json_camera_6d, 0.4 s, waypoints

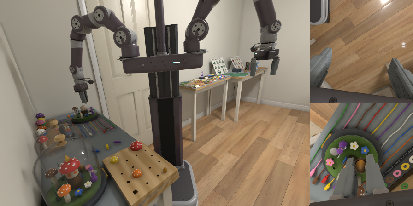R -501 -17 995, 10 94 32, -2 32 -95, 19. L 591 -162 760, 8 94 32, 99 -5 -10, 94. Base. Camera 1199, -8 -94 -32
{"right": {"position": [-0.501, -0.017, 0.995], "rotation": [0.995, -0.086, -0.051, -0.021, 0.323, -0.946], "gripper": 0.019}, "left": {"position": [0.591, -0.162, 0.760], "rotation": [0.075, -0.328, 0.942, 0.994, -0.052, -0.098], "gripper": 0.094}, "base": [0.000, 0.000, 0.000]}

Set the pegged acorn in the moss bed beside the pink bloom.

{"right": {"position": [-0.557, -0.037, 1.082], "rotation": [0.995, -0.082, -0.051, -0.021, 0.331, -0.944], "gripper": 0.014}, "left": {"position": [0.591, -0.162, 0.760], "rotation": [0.075, -0.329, 0.941, 0.994, -0.053, -0.098], "gripper": 0.094}, "base": [0.000, 0.000, 0.000]}
